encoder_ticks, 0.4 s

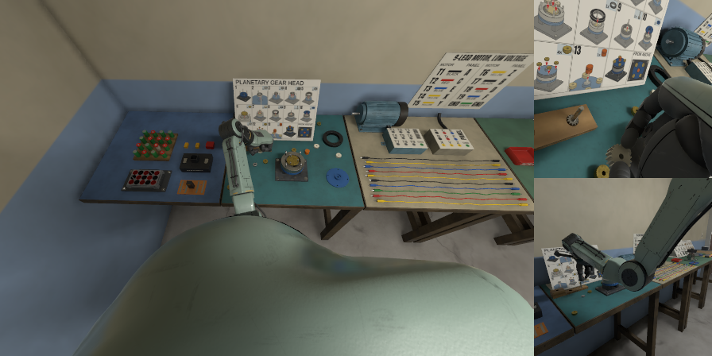R joints 8 24 88 -36 -94 60, 657 -192 972, 1 -3 -100, 24 -97 3, 9, tips 23 36 129, 24 74 131, 8 54 76, -14 50 68. Torso joints 748. Base. Camera 94 -23 1712, 48 -17 -86, -33 -94 0
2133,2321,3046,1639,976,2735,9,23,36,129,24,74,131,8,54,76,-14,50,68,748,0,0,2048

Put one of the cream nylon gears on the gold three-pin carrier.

2242,2270,3194,1697,976,2557,0,23,44,125,26,64,127,8,53,77,-14,52,68,748,0,0,2048
